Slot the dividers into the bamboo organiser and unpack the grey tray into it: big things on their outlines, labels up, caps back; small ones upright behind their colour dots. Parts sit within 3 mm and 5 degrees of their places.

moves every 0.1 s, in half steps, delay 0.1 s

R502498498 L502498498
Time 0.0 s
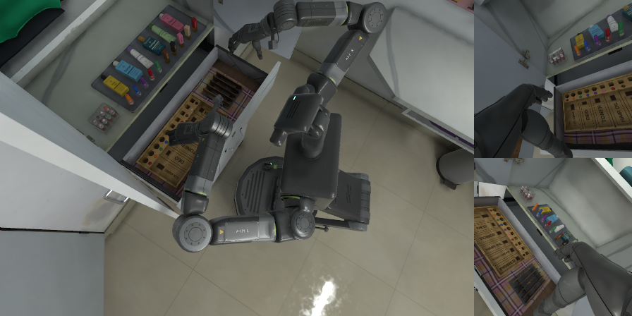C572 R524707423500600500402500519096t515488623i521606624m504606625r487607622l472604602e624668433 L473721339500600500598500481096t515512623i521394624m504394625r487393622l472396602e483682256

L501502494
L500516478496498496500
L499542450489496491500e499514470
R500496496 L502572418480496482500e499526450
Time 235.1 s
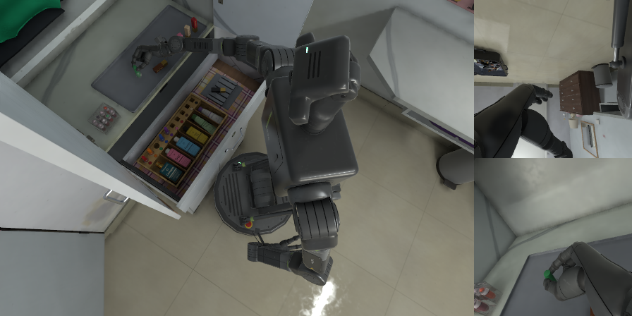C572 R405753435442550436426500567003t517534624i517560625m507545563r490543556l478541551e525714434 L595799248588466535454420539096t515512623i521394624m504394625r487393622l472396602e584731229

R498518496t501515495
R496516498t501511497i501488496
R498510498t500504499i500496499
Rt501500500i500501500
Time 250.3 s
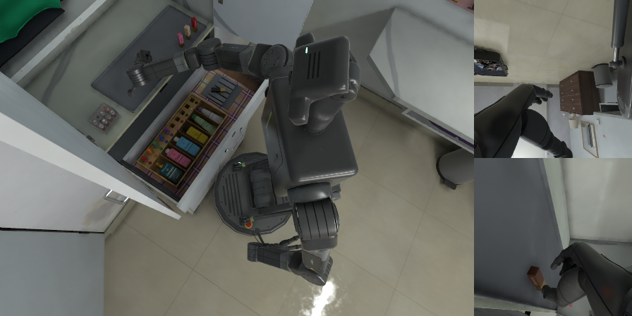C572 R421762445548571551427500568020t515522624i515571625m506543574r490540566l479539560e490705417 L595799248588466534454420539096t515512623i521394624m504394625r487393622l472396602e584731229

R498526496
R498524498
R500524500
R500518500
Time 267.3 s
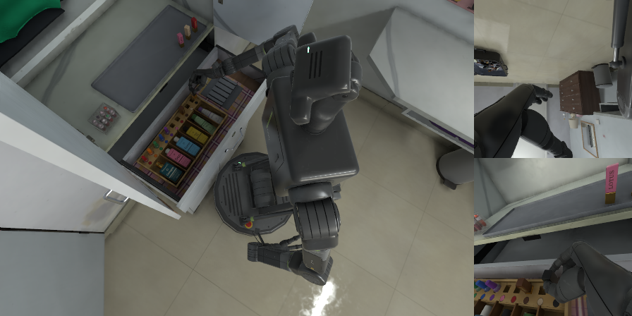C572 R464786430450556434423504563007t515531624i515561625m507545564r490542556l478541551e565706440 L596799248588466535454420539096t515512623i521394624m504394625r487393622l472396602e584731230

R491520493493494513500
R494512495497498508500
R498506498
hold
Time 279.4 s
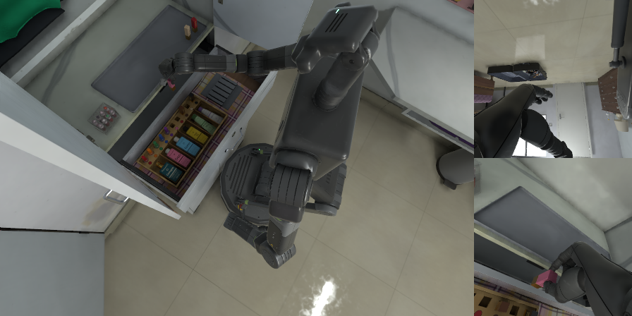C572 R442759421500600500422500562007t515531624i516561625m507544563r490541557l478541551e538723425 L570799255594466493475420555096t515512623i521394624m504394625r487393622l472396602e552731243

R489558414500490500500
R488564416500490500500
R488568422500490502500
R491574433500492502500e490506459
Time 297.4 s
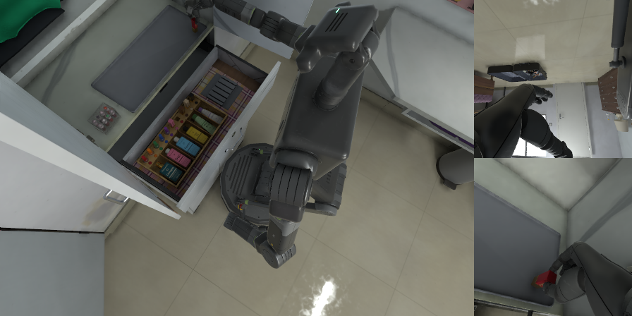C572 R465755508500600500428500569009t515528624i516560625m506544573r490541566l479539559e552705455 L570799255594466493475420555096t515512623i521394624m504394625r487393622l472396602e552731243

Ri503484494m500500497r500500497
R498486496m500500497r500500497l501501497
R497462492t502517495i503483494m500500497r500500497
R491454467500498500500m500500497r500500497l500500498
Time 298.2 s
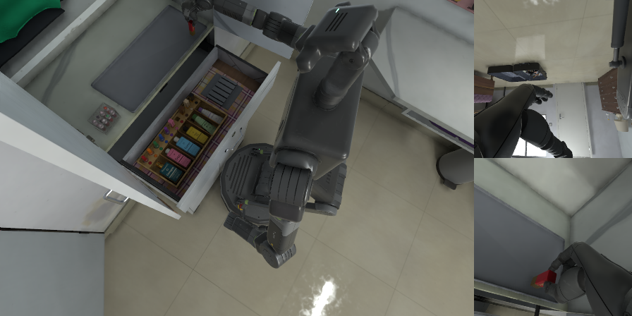C572 R462748495500600500426500567007t515530624i518560626m507544566r490540559l479540553e555706455 L570799255594466493475420555096t515512623i521394624m504394625r487393622l472396602e552731243

R475500387498494500500
R475500391498494500500t503517495m500501498r499501499l500501499
R475502389500492500500
R477506393500494500500
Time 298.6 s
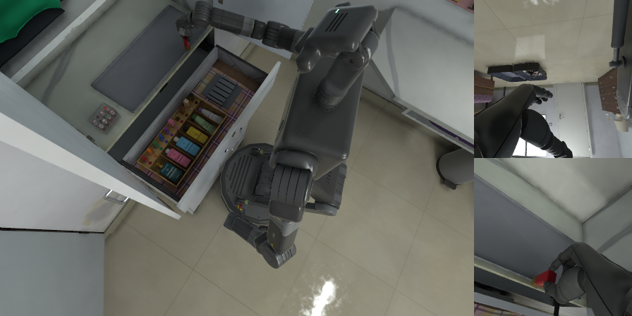C572 R457748468500600500423500563007t515530624i518560626m507545563r490542557l478541551e554714449 L570799255594466493475420555096t515512623i521394624m504394625r487393622l472396602e552731243

R477516393498494500500r500501499l500501499
R476528397498494500500
R478540397500494498500
R478544401500494500500e478524458
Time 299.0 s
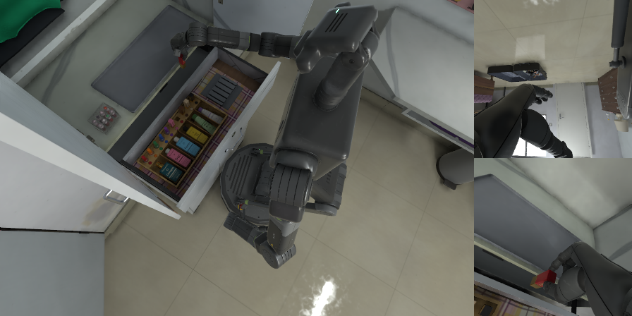C572 R453751448500600500420500560008t516530624i518560626m507545563r490542556l478542551e550718442 L570799255594466493475420555096t515512623i521394624m504394625r487393622l472396602e552731243

R478546401500494500500e478522456
R480546403500494500500
R478546401498494500500
R479552405498494500500
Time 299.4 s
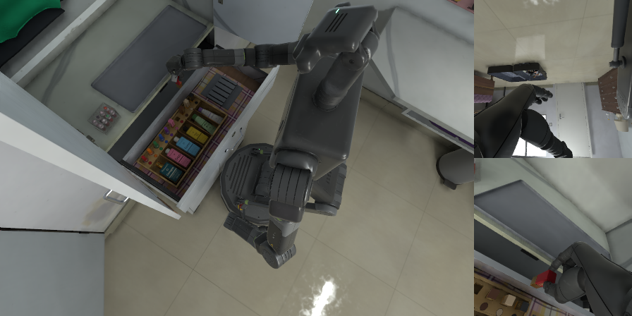C572 R449762424500600500417500556008t516530624i518560626m507545563r490543556l478542550e544725429 L570799255594466493475420555096t515512623i521394624m504394625r487393622l472396602e552731243

R481558410
R484570420500496500500t504517495
R485580434
R490578455500498500500
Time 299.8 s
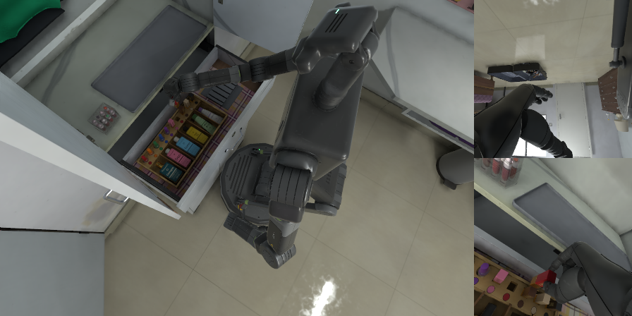C572 R445776405501600500416501554008t517530624i518560626m507545563r490543556l478542550e541728417 L570799255594466493475420555096t515512623i521394624m504394625r487393622l472396602e552731243

R494562475500498502500e494504477
R497538492500498502500
R498518500
R500506500
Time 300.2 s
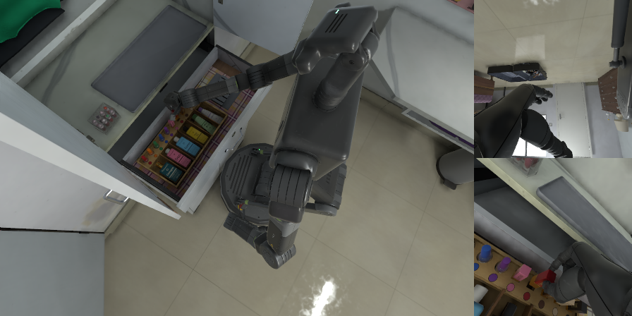C572 R444787400500600500415500553008t518530624i518560626m507545563r490543556l478542550e540729413 L570799255594466493475420555096t515512623i521394624m504394625r487393622l472396602e552731243

hold
hold
hold
R502506502502500498500
R504514502
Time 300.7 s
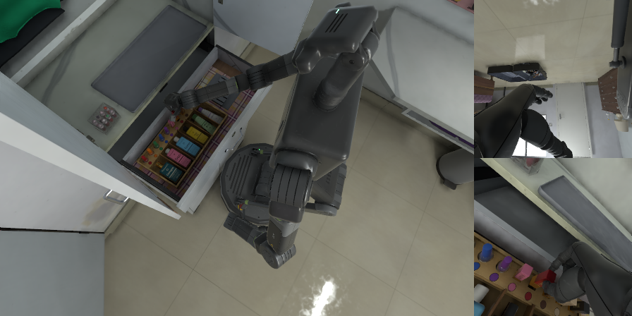C572 R444788400500600500415500553008t518530624i518560626m507545563r490543556l478542550e540729413 L570799255594466493475420555096t515512623i521394624m504394625r487393622l472396602e552731243

R504520502
R502524502
R500526502
R500526502
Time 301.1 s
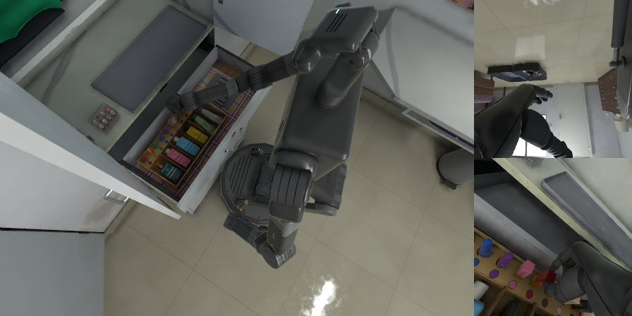C572 R445792400501600501415500553008t518530624i518560626m507545563r490543556l478542550e540729411 L570799255594466493475420555096t515512623i521394624m504394625r487393622l472396602e552731243

R500516502
R500506500
hold
R500502502
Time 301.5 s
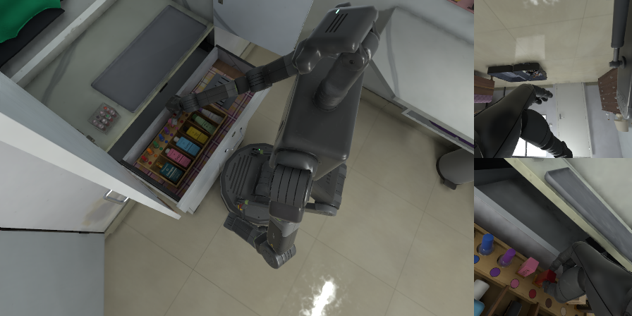C572 R445795400500600501415500553008t518530624i518560626m507545563r490543556l478542550e539730411 L570799255594466493475420555096t515512623i521394624m504394625r487393622l472396602e552731243

Rt501513496i501487495
Rt500504499i500495499
Rt500499500i500501500
Rt500499500i500501500
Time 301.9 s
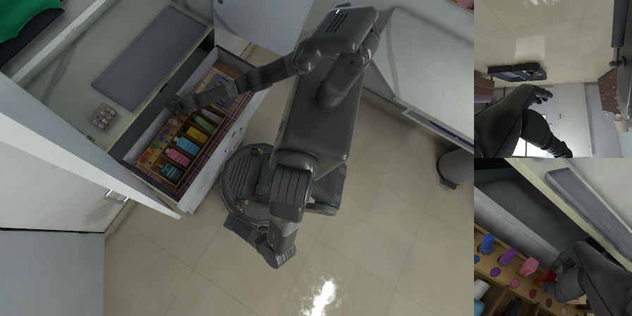C572 R445795400500600501415500553009t517529624i517561626m507545563r490543556l478542550e539730410 L570799255594466493475420555096t515512623i521394624m504394625r487393622l472396602e552731243

Rt500499500i500502500
Rt500498500i500502500
Rt500495500i500507500m500499502r500499502l500499501
Rt499495500i499506499m500499505r500497503l501497503
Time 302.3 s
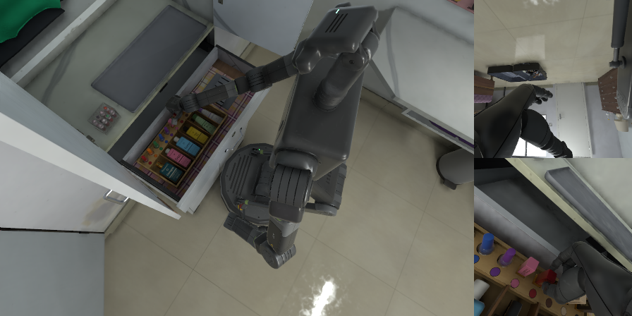C572 R445795400501600501415500553012t517528624i517563626m507545563r490543556l478542550e539730410 L570799255594466493475420555096t515512623i521394624m504394625r487393622l472396602e552731243

Rt498498500m500500506r500498506l500499504
Rt498501500i498502500m500500506l501498504
R500496500m500500506r500500503l501499505
R500478500i499500500m500499505r500500502
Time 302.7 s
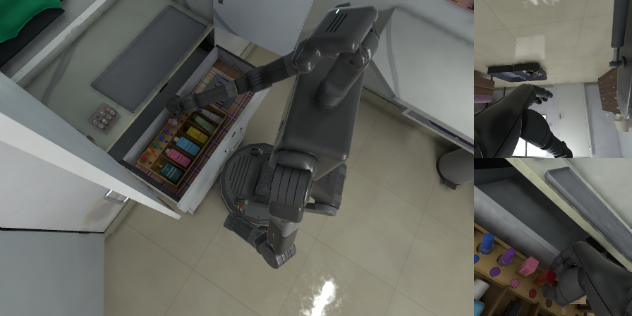C572 R445795400501600501415500553018t515524624i516569625m507544570r490540562l478539555e540730411 L570799255594466493475420555096t515512623i521394624m504394625r487393622l472396602e552731243

R504458500t500497500i500502500m500500502r500500502l500501503
R521444488t500491500i500508500m500500501r500500502l500500502
R543438474t500486500i500513500r500500502
R556438465t500488500i500512500r500500502e539514516
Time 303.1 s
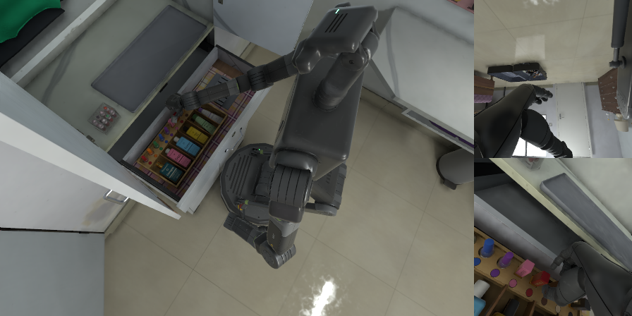C572 R448786398500600501415500553025t515519624i515575626m507544573r490540564l479539559e544731413 L570799255594466493475420555096t515512623i521394624m504394625r487393622l472396602e552731243

R560438462
R558442462
R554446465
R543456474
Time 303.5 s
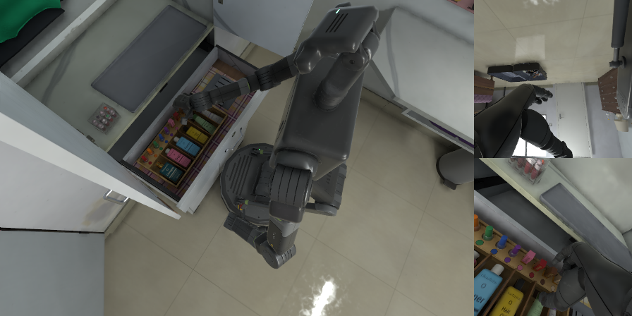C572 R460773390500600501415499553039t515510624i515584626m507544574r490540566l479539560e552734415 L570799255594466493475420555096t515512623i521394624m504394625r487393622l472396602e552731243

R528472483
R515486491
hold
hold
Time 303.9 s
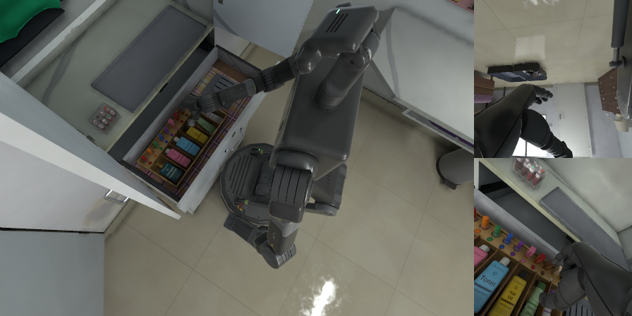C572 R466768387500600501415500553040t515509624i515584626m507544574r490540566l479539560e554735415 L570799255594466493475420555096t515512623i521394624m504394625r487393622l472396602e552731243

hold
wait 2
Rt516509501i500510499m499500507r500500501
Rt542529494i503529493m498510532r500500517l500499504
Rt553552478i507543484m497553551r496527548l497508529
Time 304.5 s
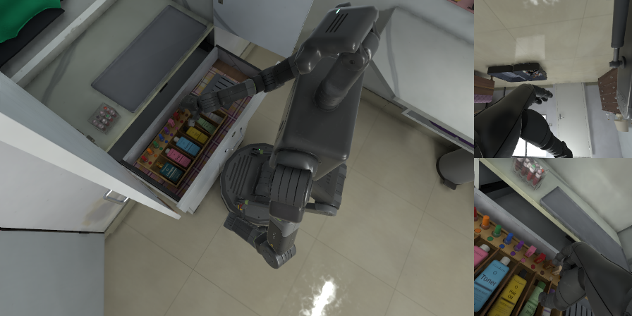C572 R466768387501600501415500553039t519511625i515587626m506544575r490540566l479539560e553735415 L570799255594466493475420555096t515512623i521394624m504394625r487393622l472396602e552731243

Rt536567461i508542478m498597527r493579546l487543544
Rt497568455i508524484m500595492r493597514l478573526
Rt483545468i505511491r497574483l484570498
Rt489519486i503507493m501511492r500522488l494537487
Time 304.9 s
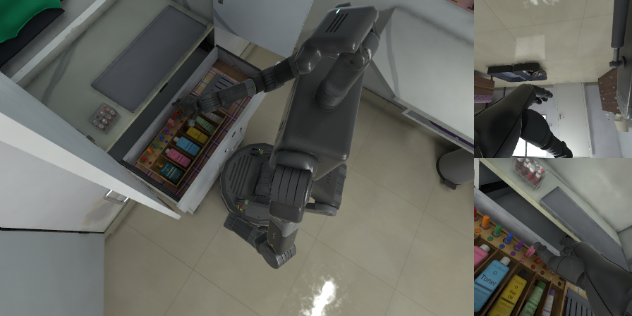C572 R466768387501600501415500553033t567592582i525636604m504643611r483626613l461595603e553735415 L570799255594466493475420555096t515512623i521394624m504394625r487393622l472396602e552731243

Rt497501500i497495506m500492507r500503497l500514489
Rt499485510i491464523m499452521r501479511l501498501
Rt488471514i491430527m500412499r504431509l507462513
Rt476459507i495427515m502414466r506409475l515427496
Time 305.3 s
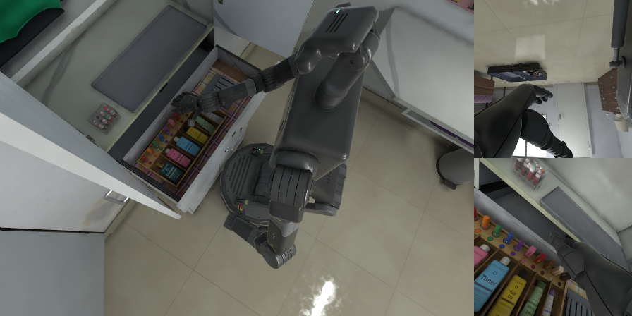C572 R466768387500600501415500553008t557593583i519617619m504616624r484623613l460614593e553735415 L570799255594466493475420555096t515512623i521394624m504394625r487393622l472396602e552731243

Rt468458495i500444500m503448453r506432450l516432467
Ri501473496m502484470r502475455l504463458
Rt487484495r501497481l505492476
Rt495497499i500497499m500499494r500500494l503500494
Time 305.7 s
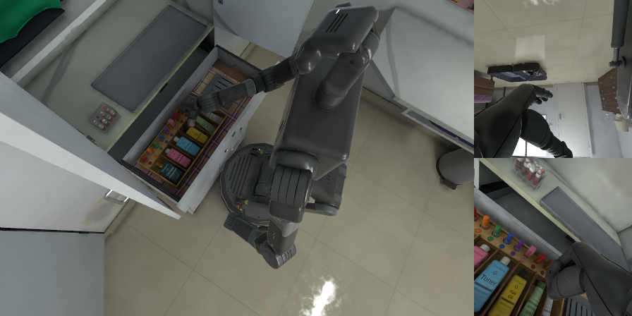C572 R466768387500600501415500553000t525547582i517552626m506544579r490540569l476538565e553735415 L570799255594466493475420555096t515512623i521394624m504394625r487393622l472396602e552731243

R500502502t498499499i500498499l502501496
R505516509500498500500t498499499m500500497r500500499l501501497
R515536516
R526556525e536504522
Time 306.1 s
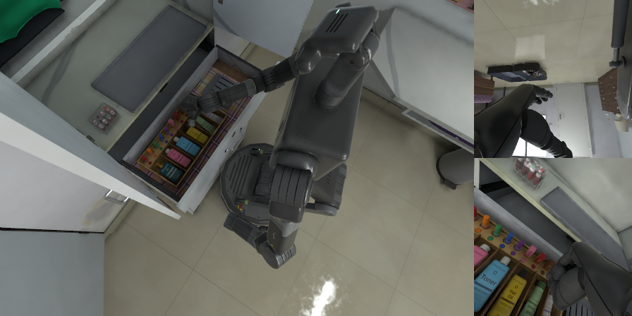C572 R466769388500600501415500552000t522545580i517547624m506543575r490540566l478539560e554735415 L570799255594466493475420555096t515512623i521394624m504394625r487393622l472396602e552731243

R533570531498500500500
R535574536
R535576536498498502500i500502501
R535576534
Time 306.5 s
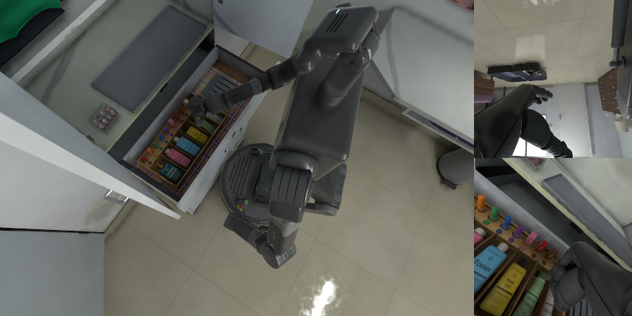C572 R474785394500600500414500552000t521544580i518546624m506543575r490540566l478539560e566736421 L570799255594466493475420555096t515512623i521394624m504394625r487393622l472396602e552731243

R531570531
R524554524498500500500
R516536518
R509518509
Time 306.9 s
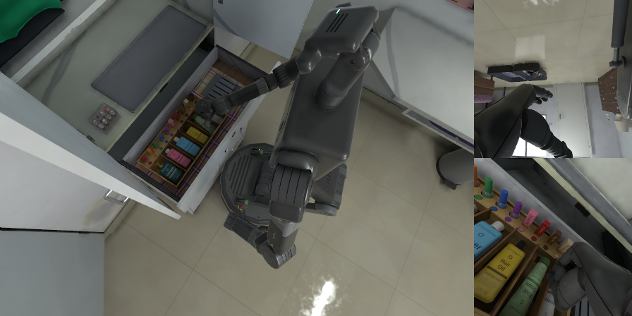C572 R479797400500600500414500551000t521544580i518548625m506543575r490540566l478539560e571736422 L571799255594466493475420555096t515512623i521394624m504394625r487393622l472396602e552731243

R502506502
hold
hold
R498512502e496498504
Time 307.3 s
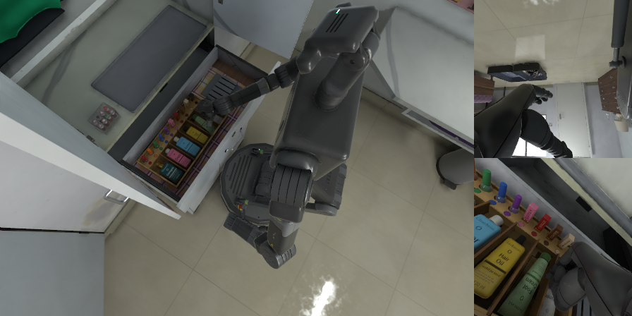C572 R480800401500600499414500551000t521544580i518548625m506543575r490540566l478539560e572736422 L570799255594466493475420555096t515512623i521394624m504394625r487393622l472396602e552731243

R498526504
R500530504
R502526502
R500520500
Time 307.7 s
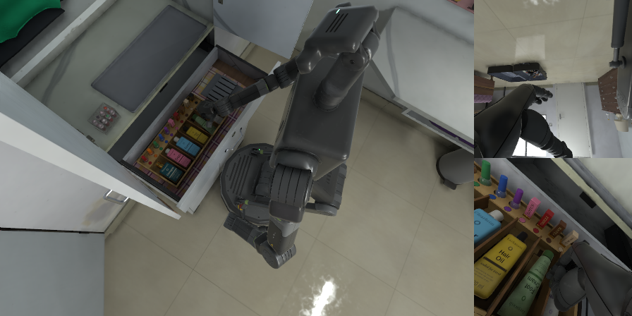C572 R480805401500600499414500551000t521544580i518548625m506543574r490540566l478539560e571736422 L570799255594466493475420555096t515512623i521394624m504394625r487393622l472396602e552731243

R500514502
R496508502
R494504499
R492500499
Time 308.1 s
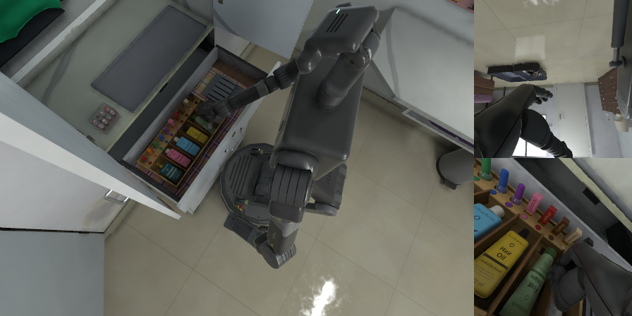C572 R480807401500600499414500551000t521544580i518548625m506543574r490540566l478539560e571737421 L570799255594466493475420555096t515512623i521394624m504394625r487393622l472396602e552731243

R492500501
R492500503i499501500
R492502501
hold
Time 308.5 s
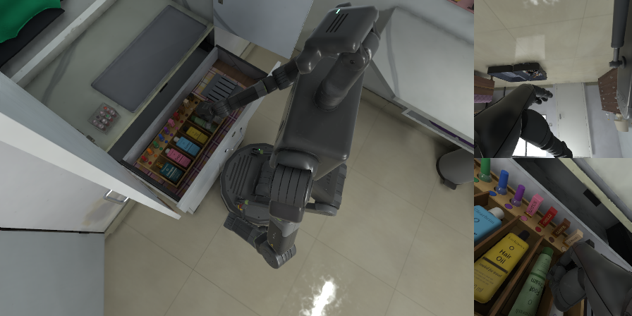C572 R479807401500600499414500551000t521544580i517547624m506543574r490540566l478539560e570737420 L570799255594466493475420555096t515512623i521394624m504394625r487393622l472396602e552731243

R498498500
R500494502
R500488504
R500478504i500502501
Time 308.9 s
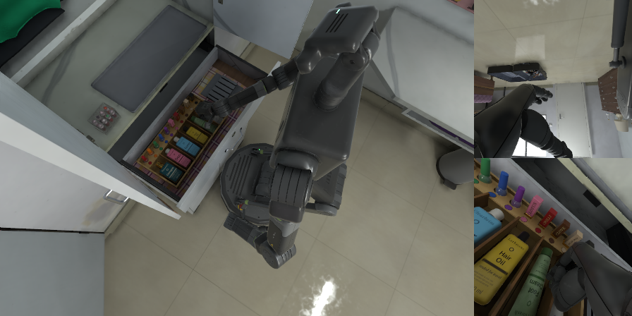C572 R478806401500600499414500551000t521544580i517546624m506543574r490540566l478539560e570737421 L570799255594466493475420555096t515512623i521394624m504394625r487393622l472396602e552731243

R500472502
R500470500
R500474500
R500486502
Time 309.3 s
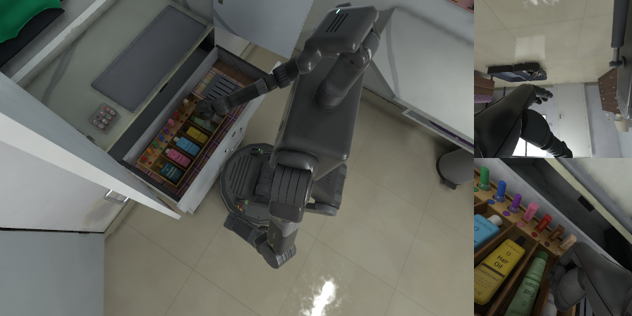C572 R478800401500600499414500551000t521544580i518548625m506543574r490540566l478539560e570736422 L570799255594466493475420555096t515512623i521394624m504394625r487393622l472396602e552731243

hold
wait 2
R498498500
hold
Rt500500507i499509502
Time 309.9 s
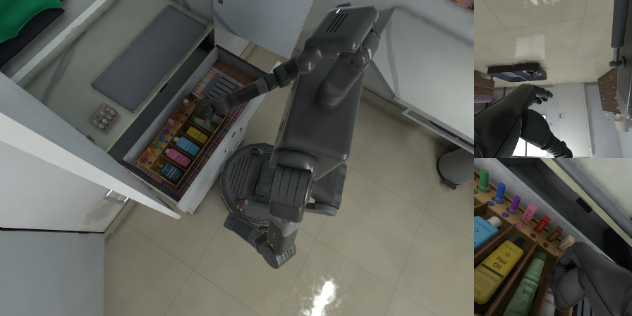C572 R479800401500600499414500551000t521544580i518548625m506543574r490540566l478539560e570736422 L570799255594466493475420555096t515512623i521394624m504394625r487393622l472396602e552731243

Rt498492528i497524504
Rt496469542i497543502
Rt495447533i499544499l501500500
Rt496453514i500536495
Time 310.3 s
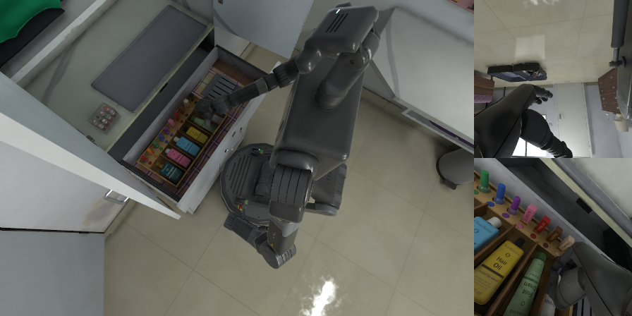C572 R478800401500600499414500551006t519536609i515569629m506543574r490540566l478539560e570736422 L570799255594466493475420555096t515512623i521394624m504394625r487393622l472396602e552731243

Rt499475501
Rt500491499
Rt500496499
hold
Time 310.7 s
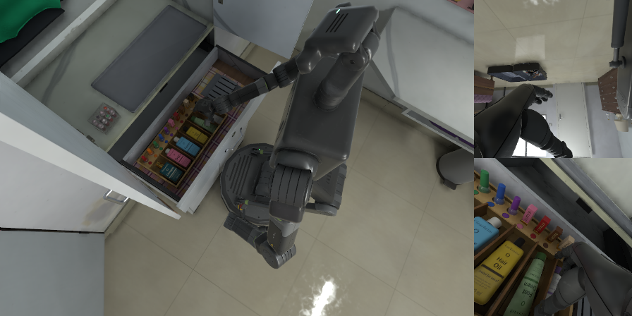C572 R478800401500600499414500551068t515490624i515602625m506543574r490540566l478539560e570736422 L570799255594466493475420555096t515512623i521394624m504394625r487393622l472396602e552731243

R498500500502500502500t500509501i500495501
R494500497503498506500t500515502i500489501
R492500497505498509500i500489500
R490500495505498511500
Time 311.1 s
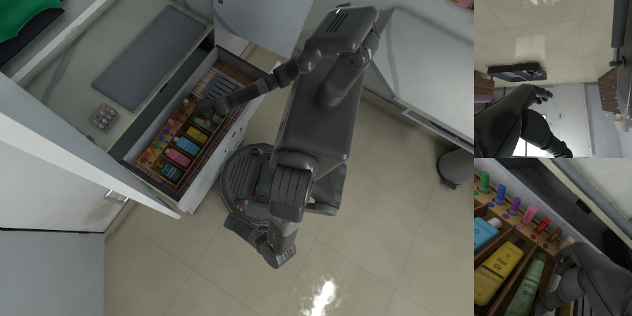C572 R478799401498600501414498551059t515496624i515596627m506543574r490540566l478539560e571736422 L570799255594466493475420555096t515512623i521394624m504394625r487393622l472396602e552731243

R490500495505498511500t500502499i500493499
R490500495505498511500t500502499i500496500
R492500497505498511500t500506499i500495500
R492502497505498511500t500501500i500496500
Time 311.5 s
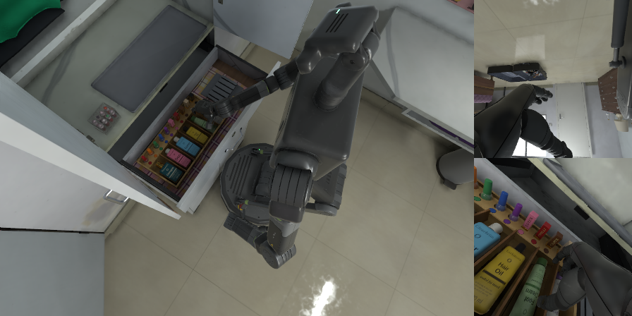C572 R476799400489599505414488549045t515505624i515586625m506543574r490540566l478539560e572737420 L570799255594466493475420555096t515512623i521394624m504394625r487393622l472396602e552731243

R490502495505498511500t500506500i500490499m500500498r500500498l500500498e500500498
R490500495505498511500t500503500i500498500m500501500r500501500l501500500
R492502497505498509500t500506500i500496500m500500499r500501500l501500500
R494512497504498504500t500502500i500504501m500500501r500500501
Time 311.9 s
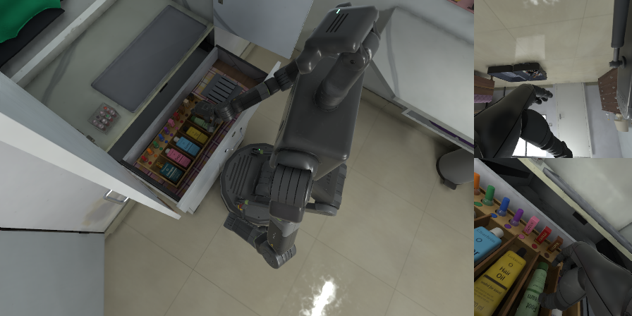C572 R474800399482598508414481547036t515510624i515579625m506544573r490540565l478539559e572737419 L570799255594466493475420555096t515512623i521394624m504394625r487393622l472396602e552731243

R496514500i500503500
R498508502
hold
hold
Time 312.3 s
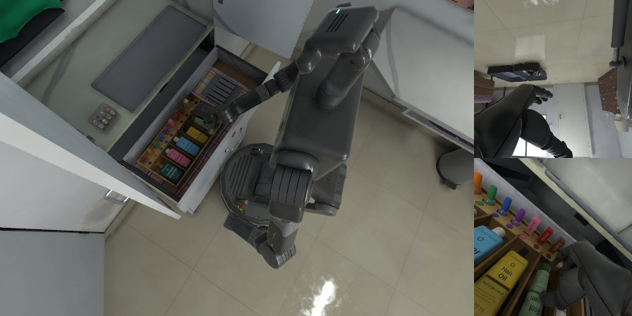C572 R473802398480598509414478546036t515512624i515582625m506544574r490540566l479539560e572738418 L570799255594466493475420555096t515512623i521394624m504394625r487393622l472396602e552731243

Rt500501500i500499500
Rt500507500i500493500m500500499r500500499l500500499
Rt500501500i500499500m500500499r500500501l499500500
Rt500507499i500493499m500500499r500500499l500500499
Rt500499500i500501500m500500501r500500501l500500501
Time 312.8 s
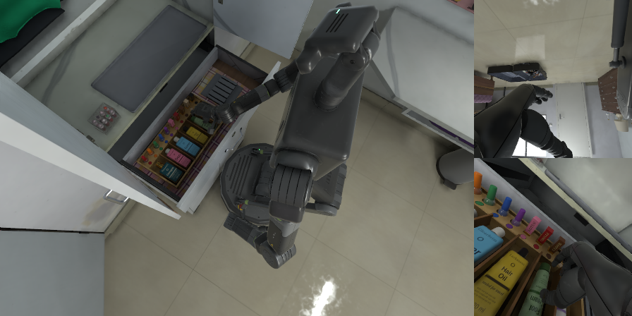C572 R473802399480598509414478546030t515516624i515578625m506544573r490540566l478539559e572738418 L570799255594466493475420555096t515512623i521394624m504394625r487393622l472396602e552731243

Rm500500501l501500500
hold
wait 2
R498504500500496500500
R498508500500494500500
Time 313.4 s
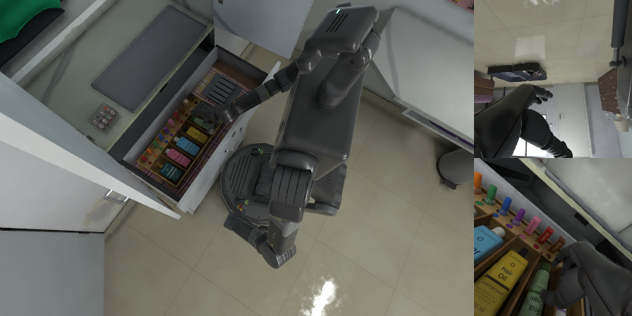C572 R473802399480598509414478546032t515515625i515579625m506544574r490540566l479539559e572738418 L570799255594466493475420555096t515512623i521394624m504394625r487393622l472396602e552731243

R498512500500492500500
R498512500500492498500
R498512500
R498510500
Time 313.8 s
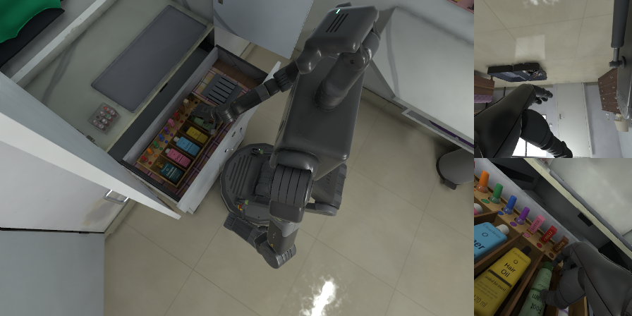C572 R473804398480598509411478541032t515515625i515579625m506544574r490540566l479539559e571737419 L570799255594466493475420555096t515512623i521394624m504394625r487393622l472396602e552731243

R498508502500504500500
R497506506500510500500
R495506506500512500500t500498500
R495506506500512500500
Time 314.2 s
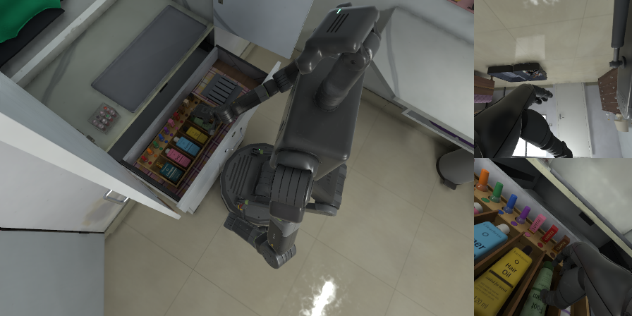C572 R472805398481598509413479545032t515515624i515579625m506544574r490540566l479539559e570738417 L571799255594466493475420555096t515512623i521394624m504394625r487393622l472396602e552731243

R495506506502512500500t500499500
R497504506502512500500
R498504504
R498504504500504502500
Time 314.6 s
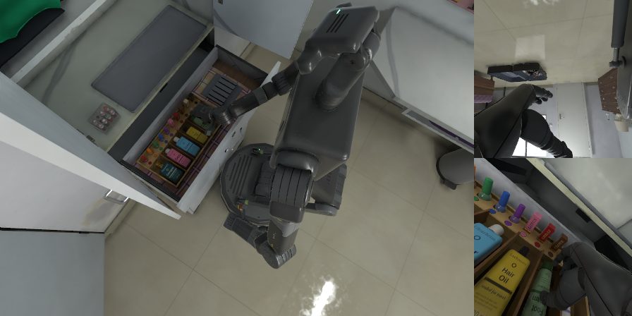C572 R472805399482598511416479551034t515513624i515579625m506544574r490540566l479539559e569739414 L570799255594466493475420555096t515512623i521394624m504394625r487393622l472396602e552731243

Rt500502500
hold
hold
Rt501503500
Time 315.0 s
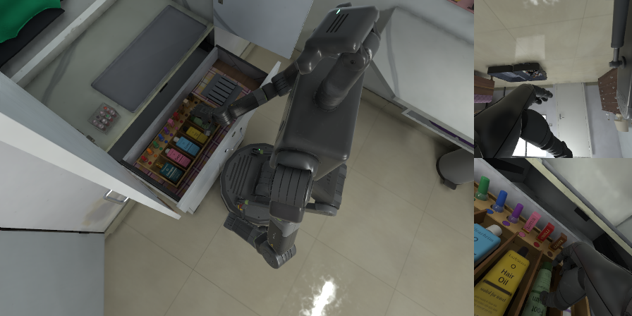C572 R472805399482598511417479552034t514512624i515579625m506544574r490540566l479539559e569739414 L570799255594466493475420555096t515512623i521394624m504394625r487393622l472396602e552731243

hold
Rt501504500
hold
hold
hold
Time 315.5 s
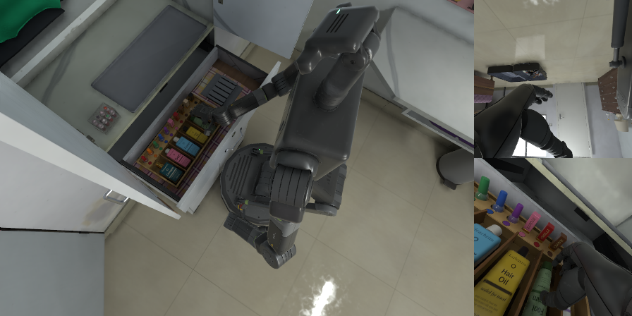C572 R472805399482598511417479552033t515513624i515579625m506544574r490540566l479539559e569739414 L570799255594466493475420555096t515512623i521394624m504394625r487393622l472396602e552731243

hold
Rt501504500
hold
R498502504500500500500
R498502504498500496500t502504501
R498502504496500496500
R498502504496500496500
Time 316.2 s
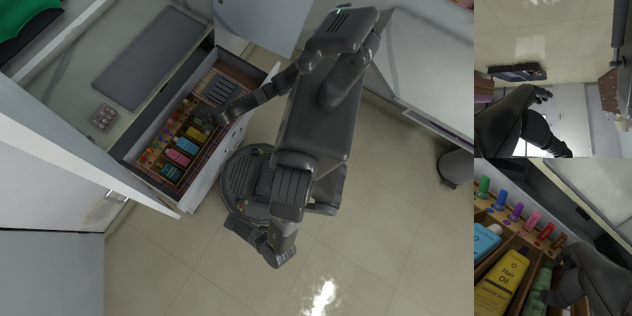C572 R472805399484598510417481552031t515515625i515579625m506544574r490540566l479539559e569739414 L570799255594466493475420555096t515512623i521394624m504394625r487393622l472396602e552731243

R498504504498502496500t501502500
R497504506500506498500
R499504506500508500500
R499506506500508500500t500502499
